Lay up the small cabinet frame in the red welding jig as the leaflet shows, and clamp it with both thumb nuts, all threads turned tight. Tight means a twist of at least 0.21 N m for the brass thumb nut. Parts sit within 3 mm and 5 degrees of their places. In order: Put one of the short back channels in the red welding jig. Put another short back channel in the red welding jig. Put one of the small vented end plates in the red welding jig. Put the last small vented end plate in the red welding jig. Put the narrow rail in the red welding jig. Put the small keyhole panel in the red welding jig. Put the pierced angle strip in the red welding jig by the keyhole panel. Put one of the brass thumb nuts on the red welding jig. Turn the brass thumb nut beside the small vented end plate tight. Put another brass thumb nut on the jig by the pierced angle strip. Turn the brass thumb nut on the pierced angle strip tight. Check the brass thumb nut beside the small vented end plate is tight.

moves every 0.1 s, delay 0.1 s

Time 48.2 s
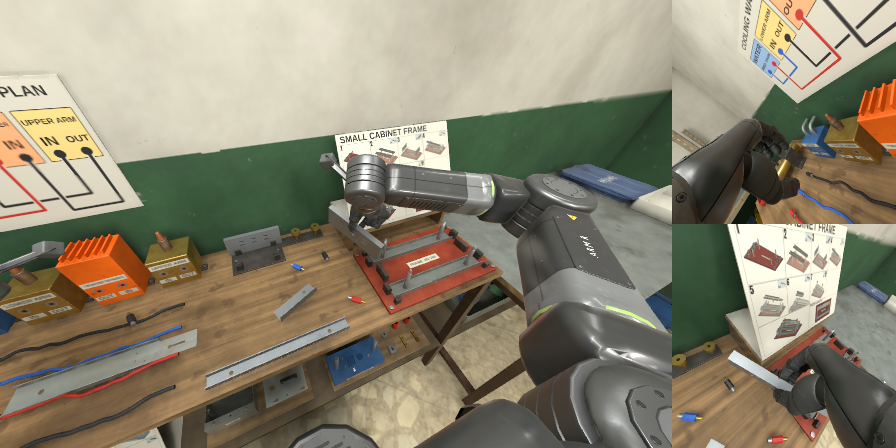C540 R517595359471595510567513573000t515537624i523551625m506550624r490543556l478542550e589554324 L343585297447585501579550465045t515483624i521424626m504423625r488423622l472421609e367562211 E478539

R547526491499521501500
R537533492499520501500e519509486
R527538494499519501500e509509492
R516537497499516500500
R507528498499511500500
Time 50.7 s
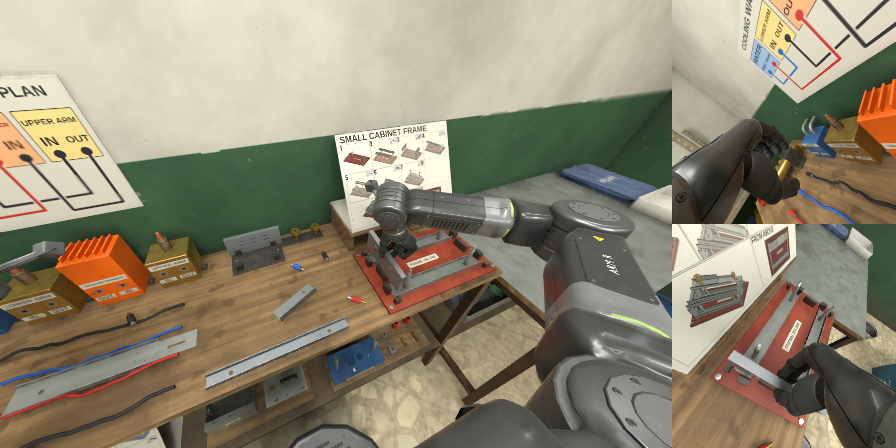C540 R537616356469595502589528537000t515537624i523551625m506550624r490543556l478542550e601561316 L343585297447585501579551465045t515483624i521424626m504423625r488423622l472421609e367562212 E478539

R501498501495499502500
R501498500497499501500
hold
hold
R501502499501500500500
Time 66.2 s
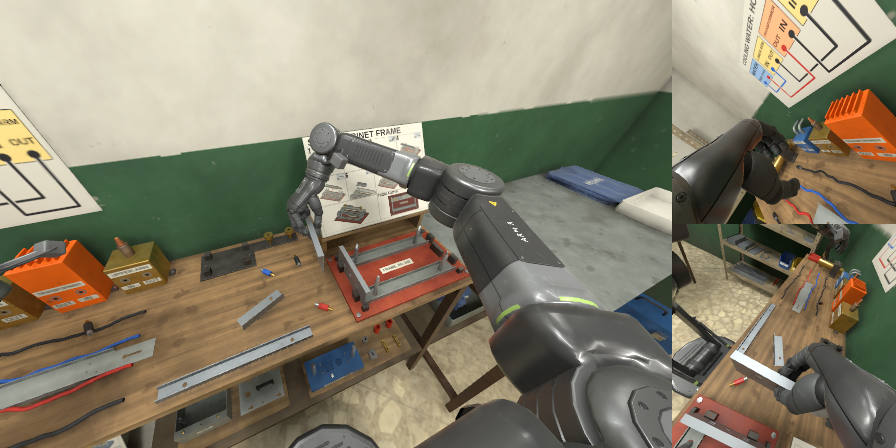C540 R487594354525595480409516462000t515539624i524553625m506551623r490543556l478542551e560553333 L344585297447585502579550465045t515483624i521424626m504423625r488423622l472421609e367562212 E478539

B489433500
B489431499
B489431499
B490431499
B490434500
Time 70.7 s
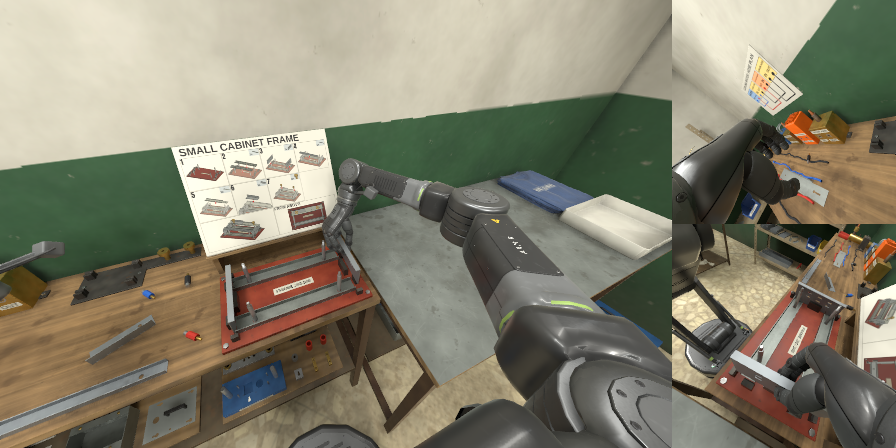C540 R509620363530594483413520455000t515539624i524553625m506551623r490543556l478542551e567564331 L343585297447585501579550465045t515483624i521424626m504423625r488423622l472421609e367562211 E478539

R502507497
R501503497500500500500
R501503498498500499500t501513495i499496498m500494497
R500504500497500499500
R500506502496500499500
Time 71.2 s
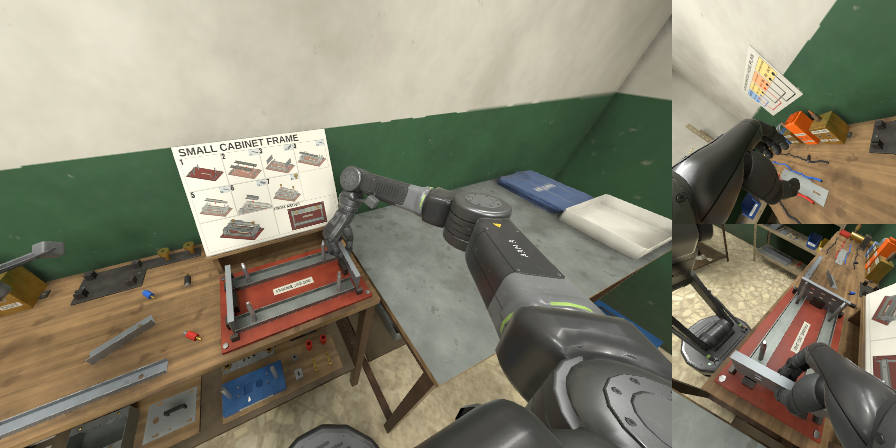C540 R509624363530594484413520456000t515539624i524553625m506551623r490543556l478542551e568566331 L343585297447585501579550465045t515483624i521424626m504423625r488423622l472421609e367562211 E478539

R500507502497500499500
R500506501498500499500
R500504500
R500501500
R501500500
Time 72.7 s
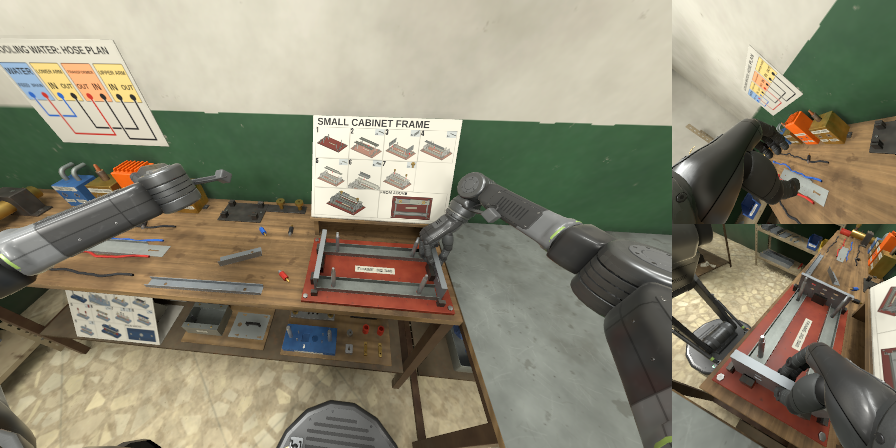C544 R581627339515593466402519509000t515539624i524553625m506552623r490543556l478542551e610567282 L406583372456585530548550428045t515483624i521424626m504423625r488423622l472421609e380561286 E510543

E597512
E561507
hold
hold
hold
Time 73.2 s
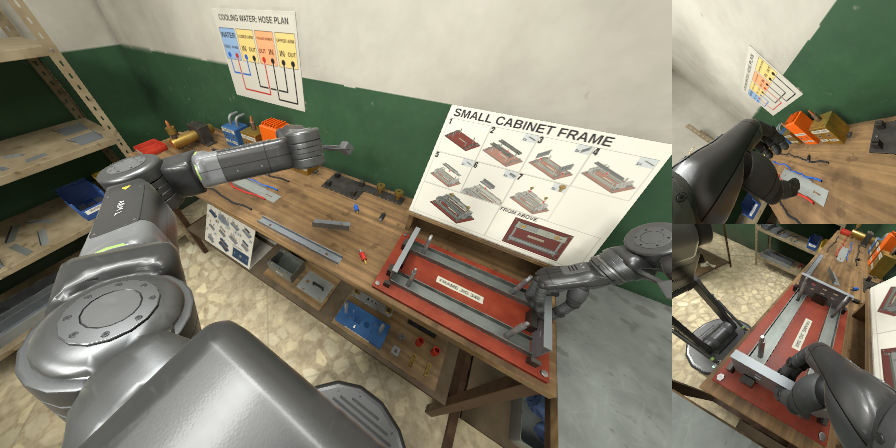C546 R619626298500593463414519547000t515539624i524553625m506552623r490543556l478542551e622566234 L472582399472585545515550415045t515483624i521424626m504423625r488423622l472421609e414560331 E534546

hold
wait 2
Rt501511496i499497499m499495497 L500492497501503499500
Rt500504499i500499500m500498499 L499487494501506497500
Rt500499500i500501500m500501500 L496491484501509495500
Rt500499500i500501500 L494499476501512495500
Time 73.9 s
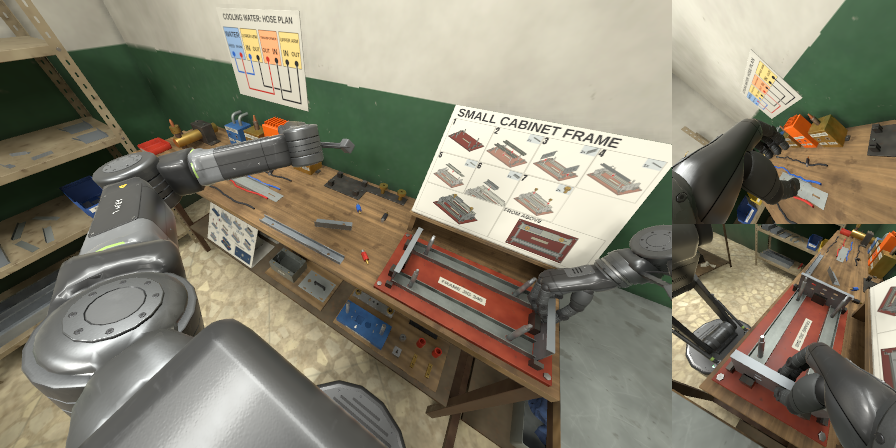C546 R620626297500593463414519548000t515539624i524553625m506552623r490543556l478542551e622566233 L473579398477585547511551415045t515483624i521424626m504423625r488423622l472421609e412559330 E534546

Rt500499500i500502500m500502500 L494506476501511496500
Rt500498500i500503500m500502500 L496508483500508497500
Rt500495500i500506500m500506500r500500501l500500501 L499506491499505498500
Rt500489500i500511500m500512501r500498504l501499504
Rt500488500i500513500m500514501r500499503l500499503
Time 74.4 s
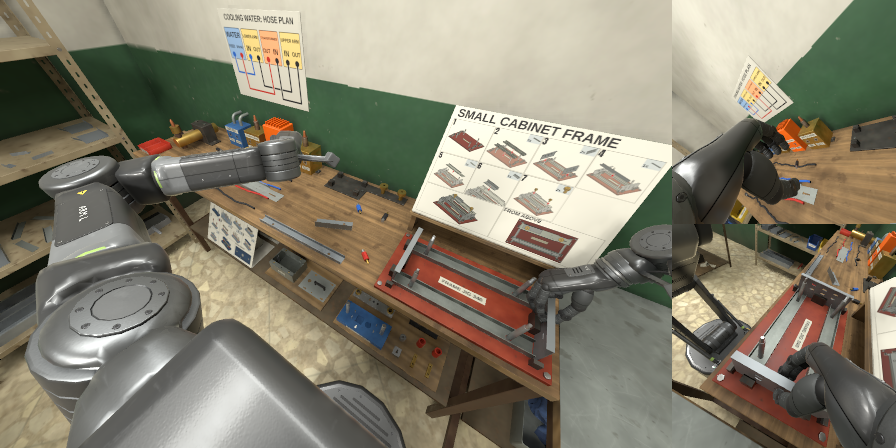C546 R620626297500593463414519548009t515534624i524559625m506557623r490543557l478542551e623566234 L472582390488586550502551414045t515483624i521424626m504423625r488423622l472421609e402556322 E534546

Rm500510501r500498506l501498505
Rm500505501r500500504l500500503
Rt500498500m500502501r500500504l500500503
Rr500500502l500500502
R500499499m500501500r500500502
R497494501l501500501
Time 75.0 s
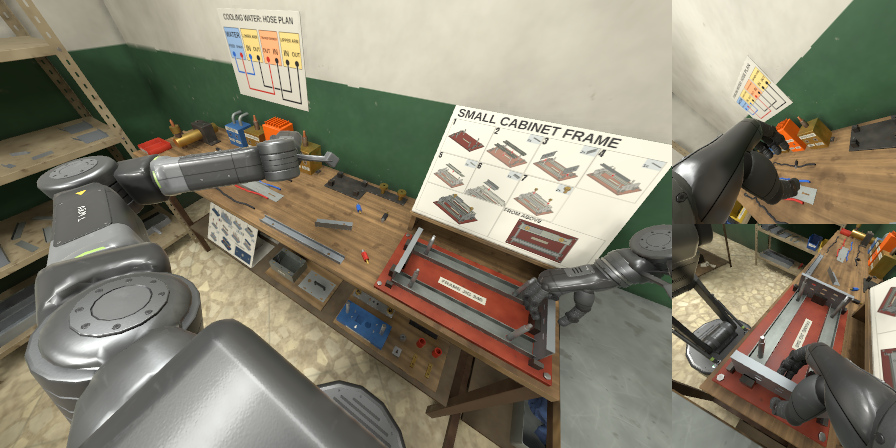C546 R620626297500593463414519548032t515523624i524570625m506570625r490541564l478540558e623566234 L472582390489586550502551414045t515483624i521424626m504423625r488423622l472421609e401556322 E534546

R495487502r500499501l501500501
R495477502r500499501
R498472499l500499501
R500472498501503500500e505486493
R502476498503507499500e508485487
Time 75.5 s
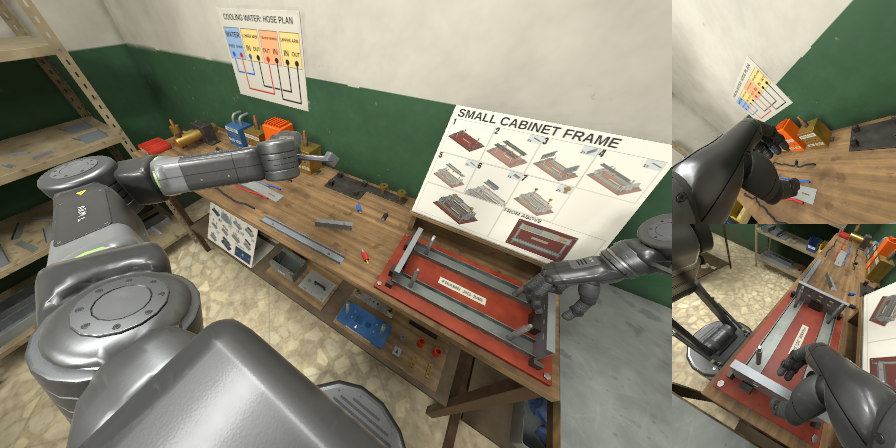C546 R618618298500593463414519548033t515523624i524570625m507571625r490540566l479540559e623563233 L472582390489586550502551414045t515483624i521424626m504423625r488423622l472421609e401556322 E534546

R503479497506511499500e510490477
R504482495508515499500e512495471
R505483494509516499500e511495466
R506484493509517499500
R506484494509517498500
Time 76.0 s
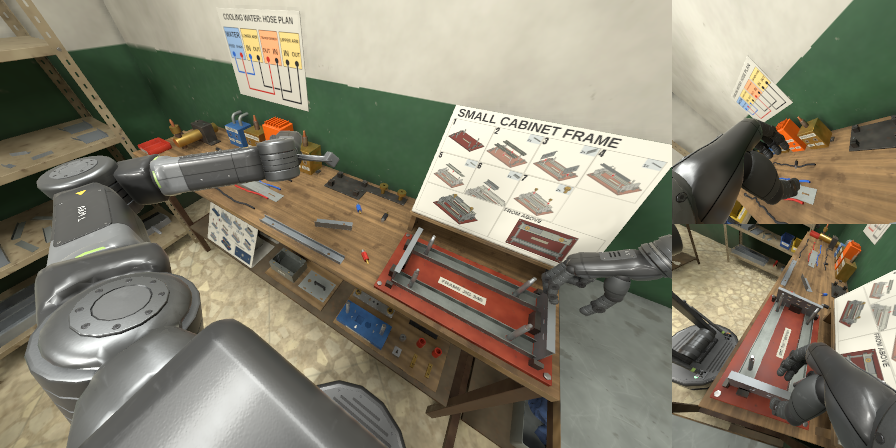C546 R620608297496596473426515566033t515523624i524570625m507571625r490540566l478539560e628558222 L472582390489586550502551414045t515483624i521424626m504423625r488423622l472421609e401556322 E534546

R507485493509517498500
R507485493510516498500
R508486492510516498500
R508487492510516497500
R509487492510516497500
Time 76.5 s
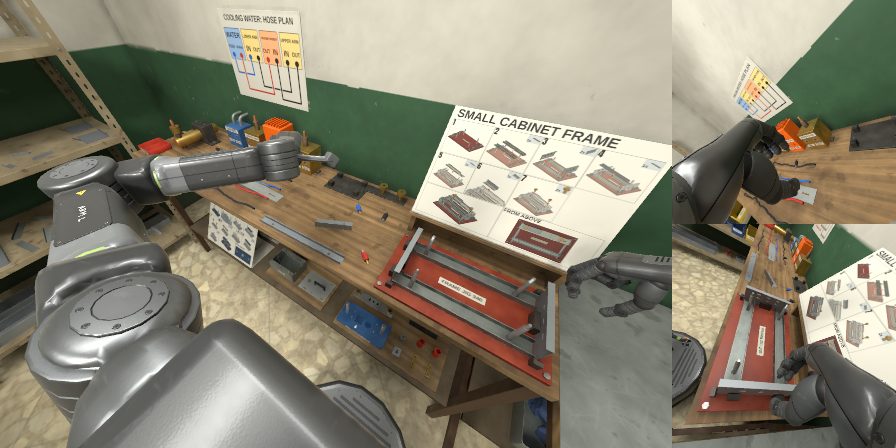C546 R623601295494599491449505586033t515523624i524570625m507571625r490540566l478539560e631556204 L472583390489586550502551414045t515483624i521424626m504423625r488423622l472421609e401556322 E534546

R508487492509515498500
R507489492508513498500
R505492494507510498500
R504494496505507499500
hold
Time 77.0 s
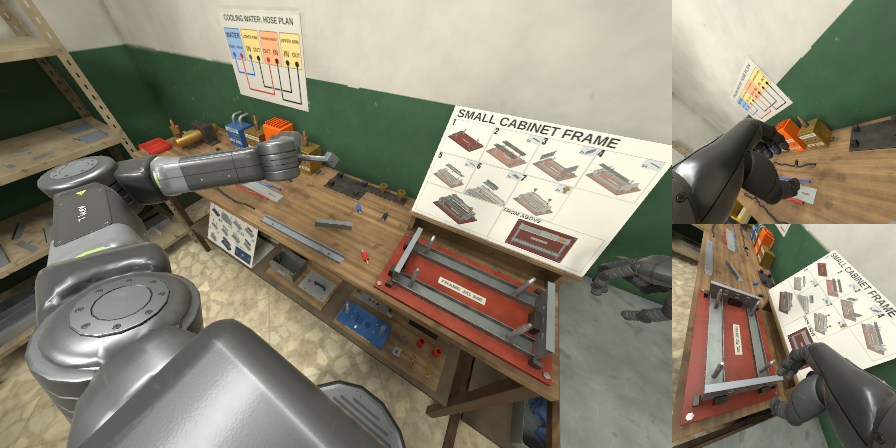C546 R627596293498600507471493596033t515523624i524570625m507571625r490540566l478539560e631555190 L472582390489586550502551414045t515483624i521424626m504423625r488423622l472421609e401556322 E534546

hold
hold
hold
hold
R500500500 L500500500
hold
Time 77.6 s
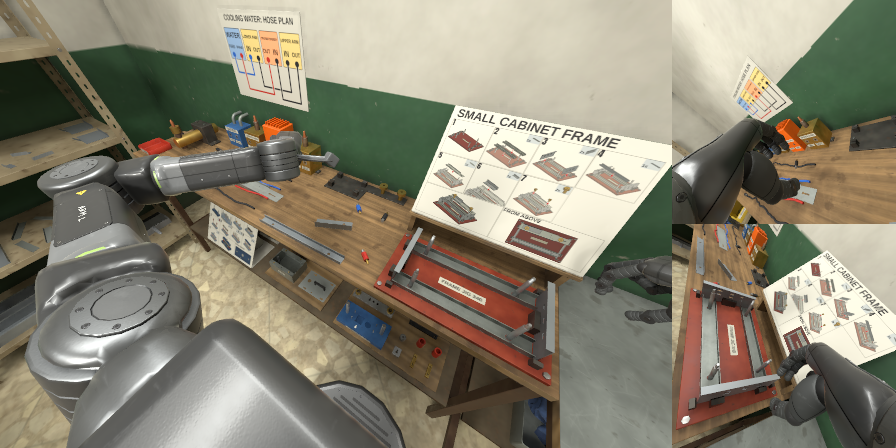C546 R628595292498600509474491596033t515523624i524570625m507571625r490540566l478539560e631555189 L472582390488586550502551414045t515483624i521424626m504423625r488423622l472421609e401556322 E534546

hold
hold
R501498498501503499500 L498504496500502499500
R503495496503506499500 L497509491500505499500
R506492494506510498500 L496517484499510498500
R509489492508514497500 L495524479497514497500
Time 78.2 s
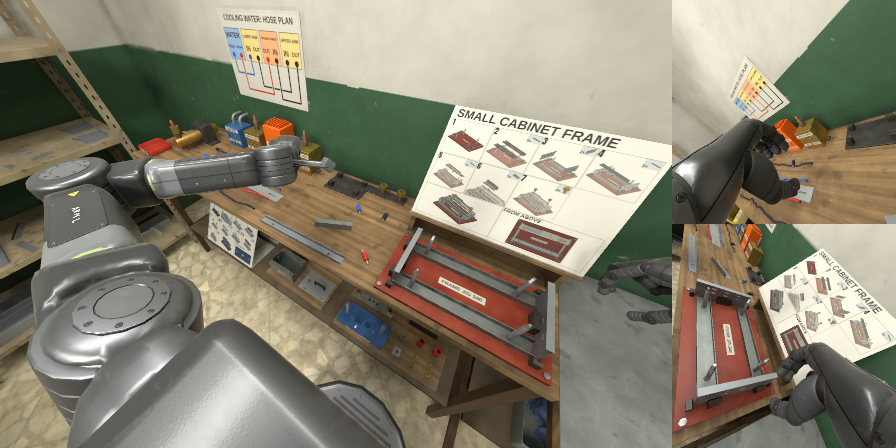C546 R629594292500599511479489597033t515523624i524570625m507571625r490540566l478539560e630555187 L471585388492586550498550414045t515483624i521424626m504423625r488423622l472421609e399555320 E534546

R509488491510517497500 L494530477494516497500
R510487490510518497500 L494532478492517498500
R511488490510518497500 L496532480490516500500
R512488491509518496500 L496531483488515500500
R513489492508518497500 L497530486487514501500
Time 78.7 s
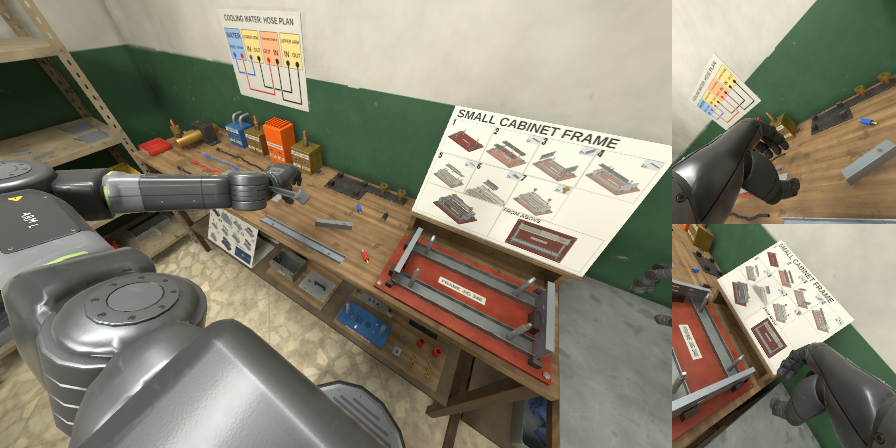C546 R635588288511596526507473596033t515523624i524570625m507571625r490540566l478539560e628553176 L470601377506592539475540412045t515483624i521424626m504423625r488423622l472421609e389549308 E534546

R513489492508519497500 L497529489486514501500
R513489491508520497500 L498529491485513501500
R513489491507520496500 L498528493485512501500
R514489491506519497500 L499527494486511502500
R515490492505520497500 L500524496487510502500
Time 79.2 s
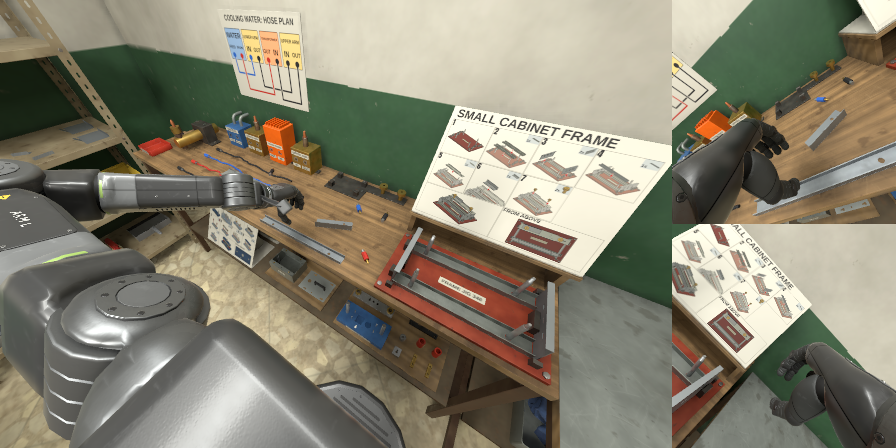C546 R641583284527591532536460584033t515523624i524570625m507571625r490540566l478539560e626553169 L468617371511599513454517413045t515483624i521424626m504423625r488423622l472421609e388546306 E534546

R515492491504520497500 L501518499490507501500
R515492491503520497500 L501511501493504501500
R516493491502520496500e504500511 L501505500496502500500
R516495491501521496500e506498514 L500501499499501500500
R517498491500521496500e506500517
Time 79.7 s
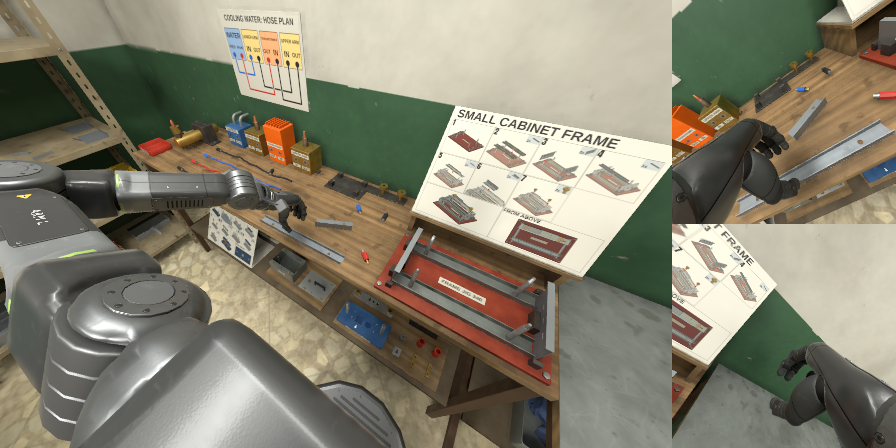C546 R650579278542587526559452565033t515523624i524570625m507571625r490540566l478539560e626554171 L469624370510599499446504416045t515483624i521424626m504423625r488423622l472421609e390549309 E534546

R516502491499521497500
R514508493498520497500 L501499501
R510512496498518497500
R506512498498513498500
R502509499498509498500
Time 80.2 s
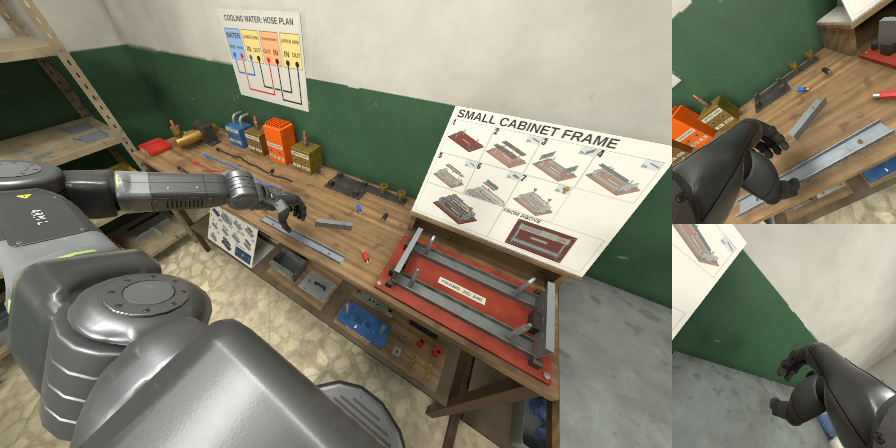C546 R656581274552585509575449542033t515523624i524570625m507571625r490540566l478539560e629555181 L468624370510600499446505416045t515483624i521424626m504423625r488423622l472421609e390549309 E534546

hold
R500501500499502500500
hold
R501500500500500500500
hold
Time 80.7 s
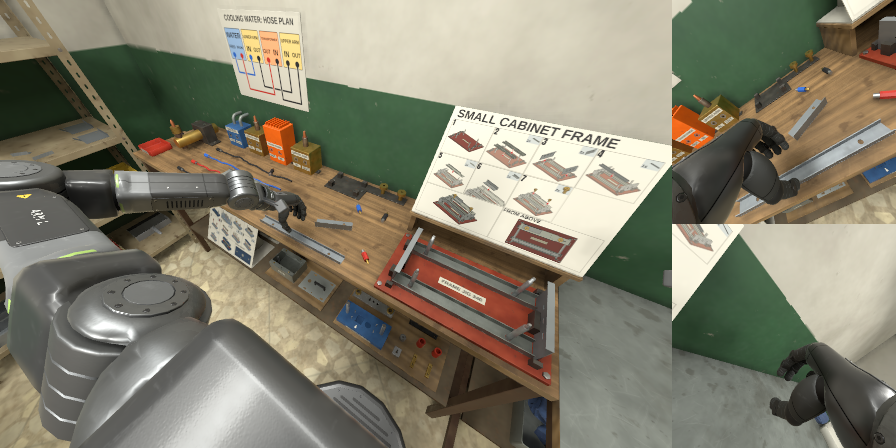C546 R657583274553585504577449538033t515523624i524570625m507571625r490540566l478539560e630557185 L468624370510600499446505416045t515483624i521424626m504423625r488423622l472421609e390549309 E534546

hold
hold
L501506499
R500499500 L501513499
L502522499
L502525499
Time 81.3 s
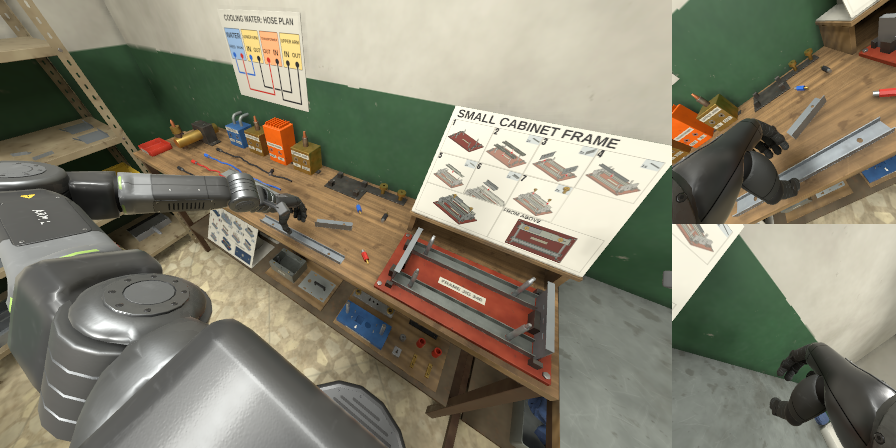C546 R657583274554584504577449538033t515523624i524570625m507571625r490540566l478539560e630557185 L469626369510600499446505416045t515483624i521424626m504423625r488423622l472421609e390549310 E534546

L502524499499501500500
L501518500
L502514499500500500500
L501511499
L501506500
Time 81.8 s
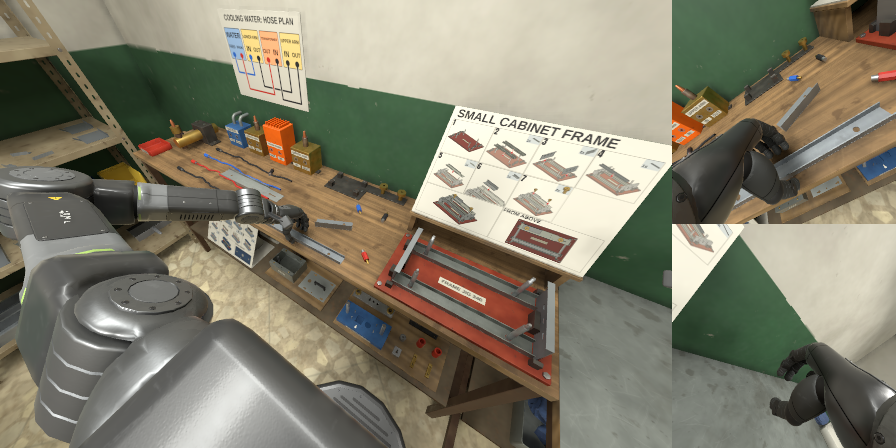C546 R657583274554584504577449539033t515523624i524570625m507571625r490540566l478539560e630557185 L469637369510600498446504416045t515483624i521424626m504423625r488423622l472421609e392553313 E534546

hold
hold
hold
Lt500495500i500506500m500505500r500505500l500504500
hold
Lt500495500i500506500m500505500r500505500l500504500
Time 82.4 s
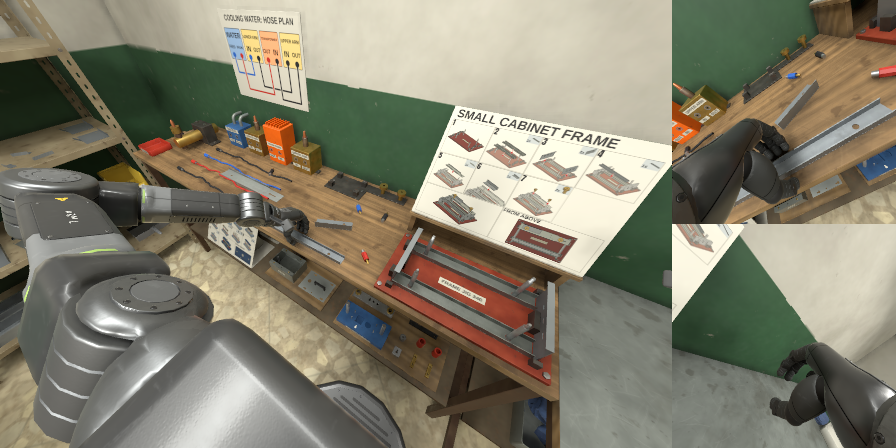C546 R657583274554584504577449539033t515523624i524570625m507571625r490540566l478539560e630557185 L469639369510600499446504416040t515481624i521427626m504426625r488425622l472423609e393554313 E534546

Lt500496500i500506500m500505500r500505500l500504500
Lt500496500i500506500m500505500r500505500l500504500
Lt500496500i500506500m500505500r500505500l500505500
Lt500496500i500501499m500505500r500505500l500505500
Lt500498500m500505500r500505500l500505500
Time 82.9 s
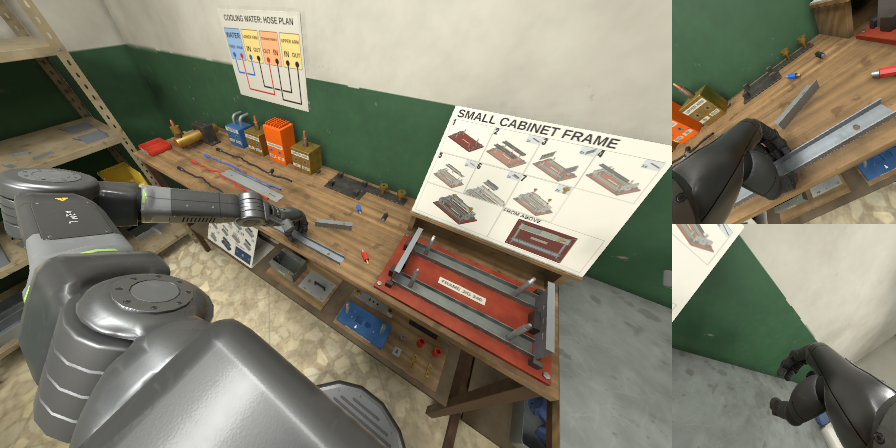C546 R657583274554584504577449539033t515523624i524570625m507571625r490540566l478539560e630557185 L469639369510600499446504416026t515475625i521434626m504434625r488433622l472430609e393554313 E534546

Lt500496499i500504499m500501500r500507500l500507500
Lt501488497i500509499m500502499r500502499l500507500
Lt502479494i500512497m500503498r500503499
Lt502477493i499512497m500504498r500504499
L500495499t502477493i499512496m500505498r500503499
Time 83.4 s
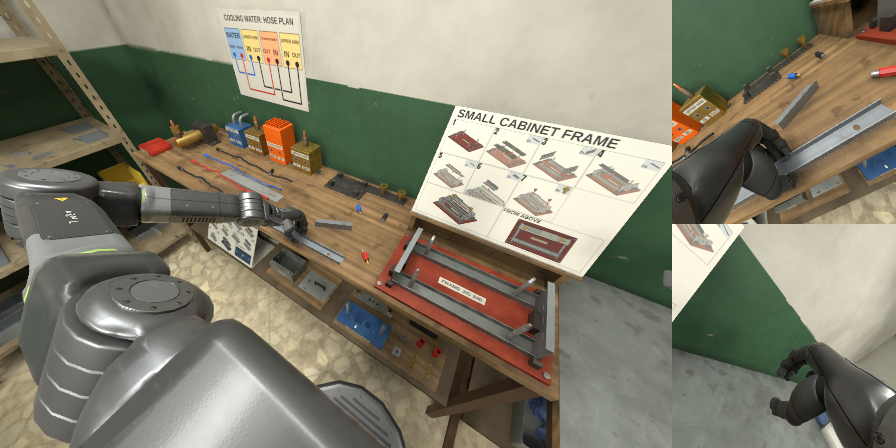C546 R657583274554584504577449539033t515523624i524570625m507571625r490540566l478539560e630557185 L469639369510600499446504416023t515474624i521436625m504435625r487436622l472439609e393554313 E534546

L501488500r501504499
L505477502i500513496
L512469504
L523463503
L535462499
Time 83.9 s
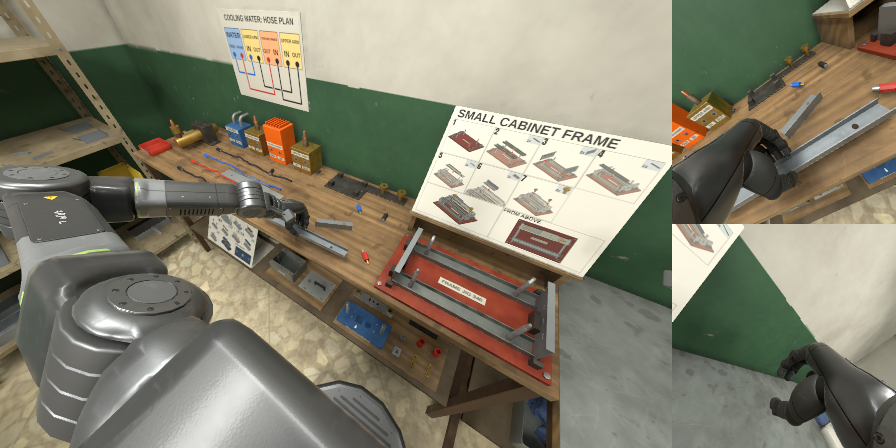C546 R657583274554584504577449539033t515523624i524570625m507571625r490540566l478539560e630557185 L472630370510600499446504416023t516474624i522436626m504436625r488436622l472439609e392553312 E534546

L544464493500501500500
L549469487
L551473482e525514525
L551477480e530515527
L550480478500501500500e534516527
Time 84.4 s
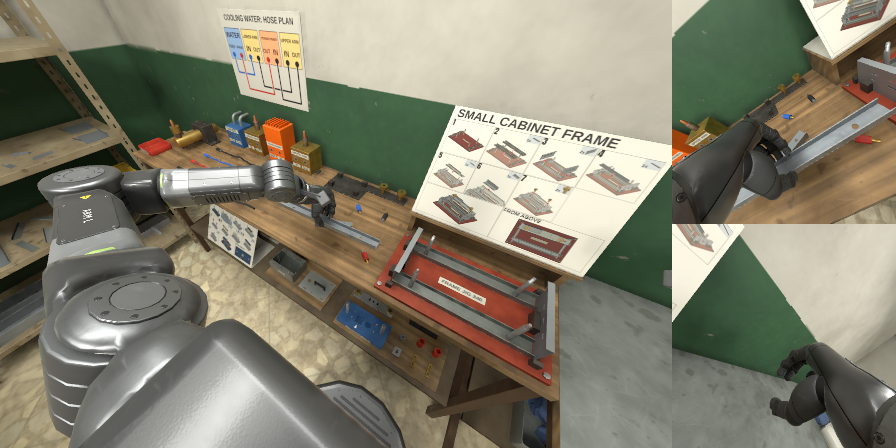C546 R657583274554584504577449539033t515523624i524570625m507571625r490540566l478539560e630556185 L495614365510600499445504416023t516474624i522436626m504436625r488436622l472439609e400558320 E534546

L551484475e540517528
L551485474
L550487474
R500499499 L551487472
L551489471500501500500
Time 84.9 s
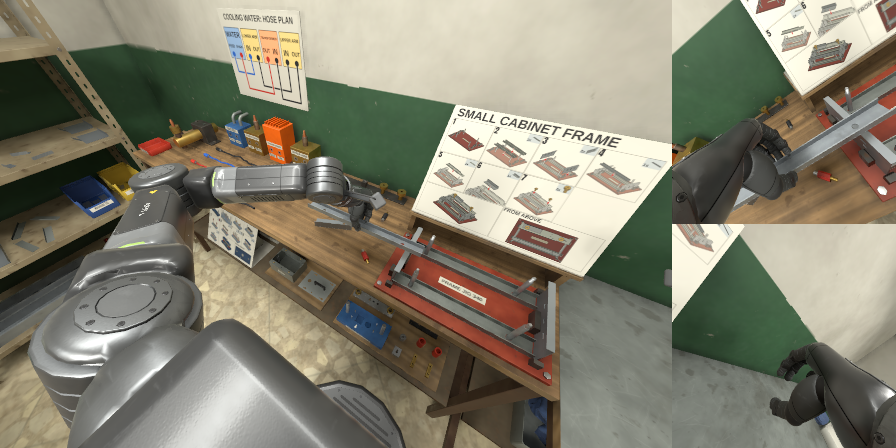C546 R657583274554584504577449539033t515523624i524570625m507571625r490540566l478539560e630556185 L520607352510600498445504417023t516474624i522436626m504436625r488436622l472439609e420566334 E534546

L549491470t500478494i499514496
L549492469e560506513
L549494469e561504509
L549495468e562504504
L548498466500501500500e561505499
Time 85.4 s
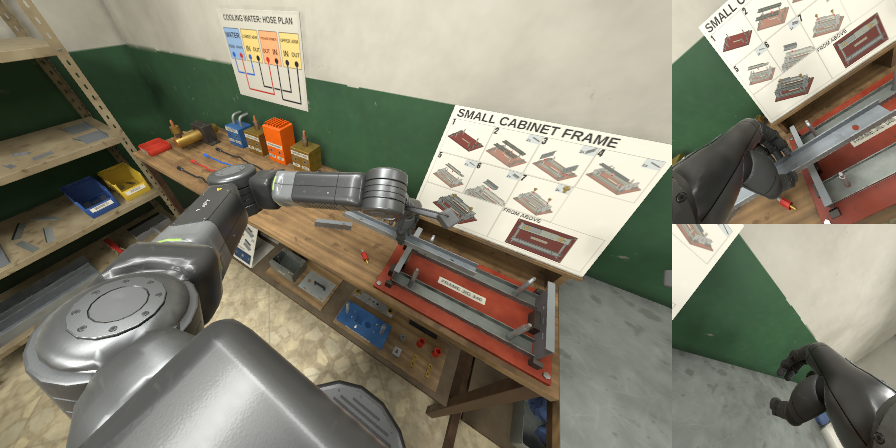C546 R657583274554584504577449539033t515523624i524570625m507571625r490540566l478539560e630556185 L546604337510600498444504417023t515474625i521436626m504436625r488436622l472439609e449571342 E534546

L546498466e559503495
L545501464e559504490
L542503463e555505486
L538507462500501499500e549506483
L531513462e541508482
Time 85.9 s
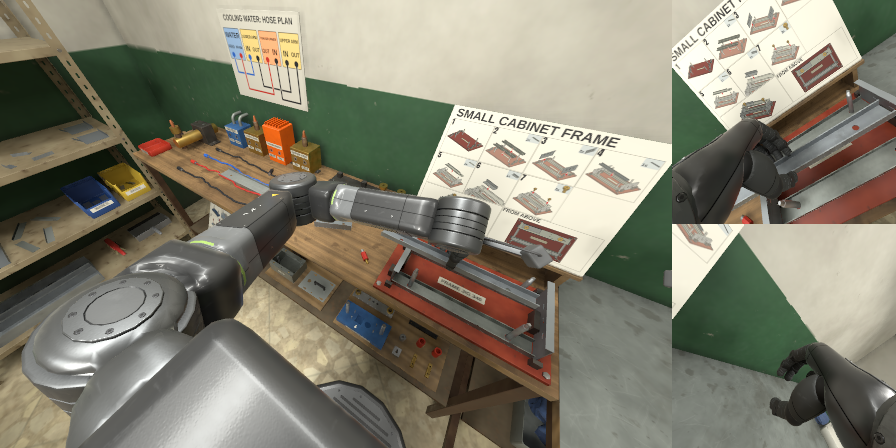C546 R656583274553584504577449539033t515523624i524570625m507571625r490540566l478539560e629557185 L569605320509600498443504418023t515474625i521436626m504436625r488436622l472439609e479573339 E534546

L520516467
L508514476
L500509488
L497504495
hold
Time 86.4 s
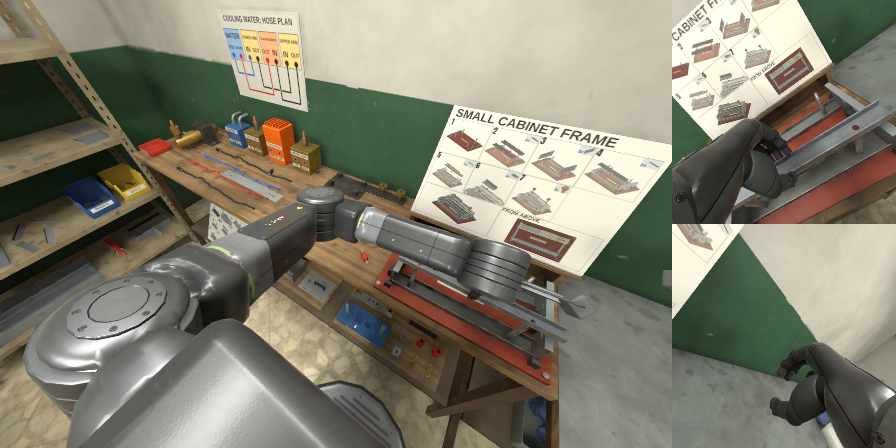C546 R656583274553584504577449539033t515523624i524570625m507571625r490540566l478539560e629557185 L576612308510600498443504418023t515474625i521436626m504436625r488436622l472439609e492578332 E534546

hold
hold
Lt500478493i499514495m501504499
hold
hold
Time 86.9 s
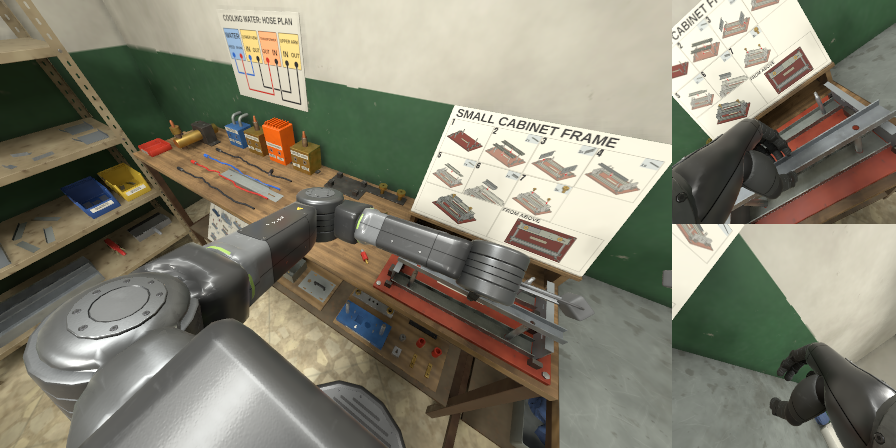C546 R656583274553584504577449539033t515523624i524570625m507571625r490540566l478539560e629557185 L576612307510600498443504418023t515474625i521436626m504436625r488436622l472439609e492578332 E534546

L498498499
hold
L498498500
L498498500
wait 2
L498502500
L498507501500499499500
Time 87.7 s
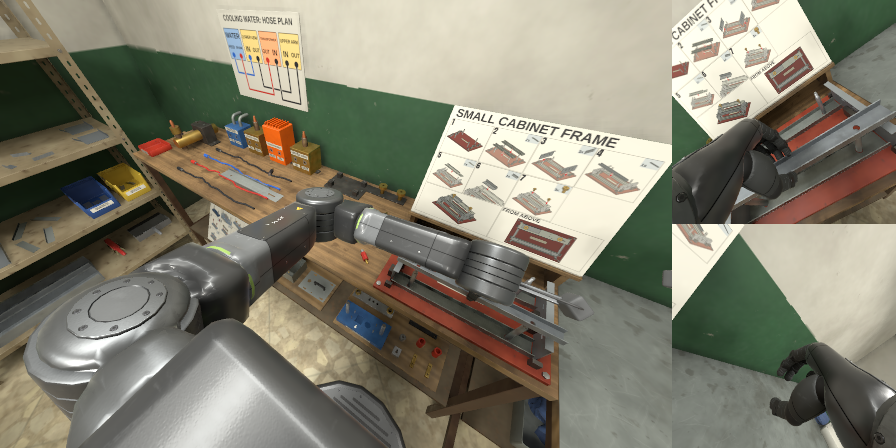C546 R656583274553584504577449539033t515523624i524570625m507571625r490540566l478539560e629557185 L576612307510600498443504418023t515474625i521437626m505436625r488436622l472439609e491578332 E534546

L498509501
L498509500
L499508500
L499507500
L499503500
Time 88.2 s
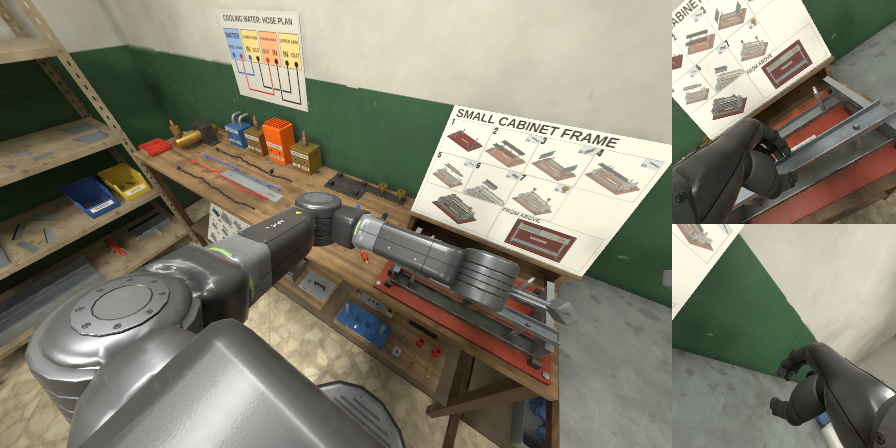C546 R656583274553584504577449539033t515523624i524570625m507571625r490540566l478539560e629557185 L576617308510599498443504418023t515474625i521437626m505436625r488436622l472439609e490581332 E534546

L498500500
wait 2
L499499500t501483495i499511496m500502499
Lt500494499i500504499m500501500r500501500
L498498500t500501500i500499500m500499500r500499500l500499500
Lt500501500i500499500m500499500r500498500l500498500
Lt500501500i500498500m500498500r500498500l500497500
